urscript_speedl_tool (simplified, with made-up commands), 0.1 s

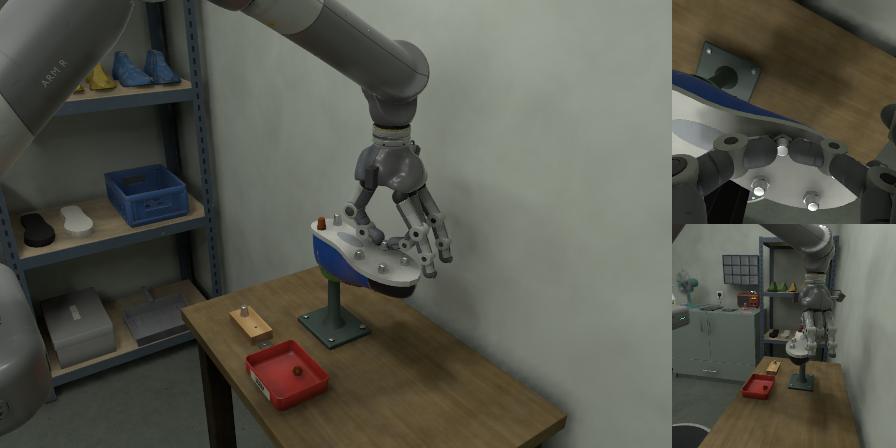R 86 418 840, 0 100 0, 83 0 -56, 8, tips 0 -18 158, 30 95 176, 0 14 161, -30 94 176. Camera 644, 0 41 91, 100 0 0

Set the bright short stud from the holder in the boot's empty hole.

speedl(in_tool([0.000, 0.000, 0.000, 0.00, 0.00, 0.00]), a=5)
rq_move(238)
set_thumb([0.000, -0.031, 0.010])
set_index([0.000, 0.000, 0.000])
set_middle([0.000, 0.040, 0.015])
set_ring([0.000, 0.000, 0.000])
